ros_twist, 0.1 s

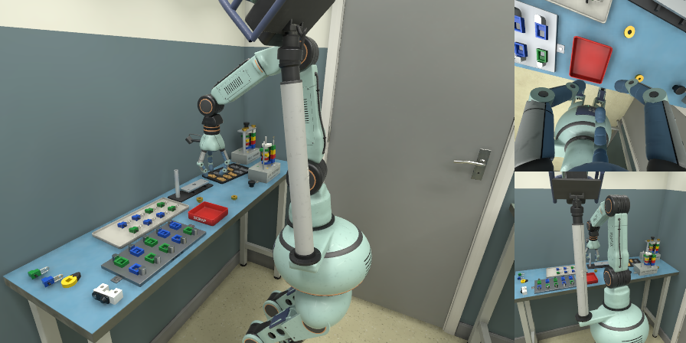R 328 26 185, 1 -2 -100, -24 -97 1, 50, tips 0 -33 147, 28 17 147, -28 17 146. Base. Camera -291 897 597, 41 -84 -36, -89 -45 3

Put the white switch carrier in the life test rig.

twist: {linear: {x: 0.000, y: 0.291, z: -0.046}, angular: {x: 0.04, y: -0.02, z: 0.27}}
gripper: {position: 0.050}
thumb: {thumb_x: 0.000, thumb_y: 0.000, thumb_z: 0.000}
index: {index_x: 0.000, index_y: 0.000, index_z: 0.000}
middle: {middle_x: 0.000, middle_y: 0.000, middle_z: 0.000}
cmd_vel: {linear: {x: 0.000, y: 0.000}, angular: {z: 0.00}}
